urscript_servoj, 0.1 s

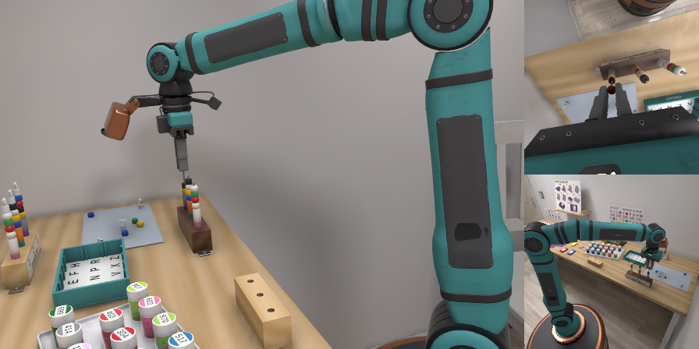R joints 63 1 100 0 79 -44, 335 -539 153, 0 0 -100, 32 95 0, 14. Base. Camera 796 363 379, -58 -77 -25, -79 62 -6
servoj([1.1009, 0.0150, 1.7388, 0.0014, 1.3832, -0.7731])
rq_move(222)
set_base([0.000, 0.000, 0.0000])

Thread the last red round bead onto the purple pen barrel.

servoj([1.1002, 0.0159, 1.7495, 0.0014, 1.3714, -0.7725])
rq_move(255)
